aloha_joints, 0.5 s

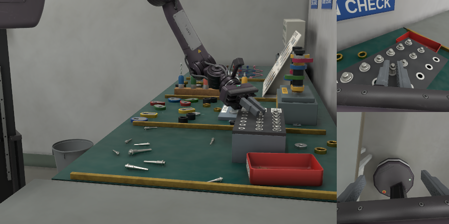R joints -8 1 -2 112 3 -104 24, 404 -215 1004, 0 0 -100, -41 -91 0, 110. L joints 33 78 -113 57 58 7 -70, 431 650 1018, 93 1 -37, 0 -100 -1, 13. Torso joints 946. Base. Camera 1348 -226 1311, -83 51 -23, 53 85 -1
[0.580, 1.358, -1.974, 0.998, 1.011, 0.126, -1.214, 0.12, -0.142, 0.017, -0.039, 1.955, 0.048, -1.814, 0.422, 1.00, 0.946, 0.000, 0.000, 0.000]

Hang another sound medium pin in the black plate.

[0.562, 1.339, -1.972, 0.972, 1.023, 0.120, -1.201, 0.26, -0.142, 0.017, -0.040, 1.956, 0.048, -1.814, 0.422, 1.00, 0.946, 0.000, 0.000, 0.000]
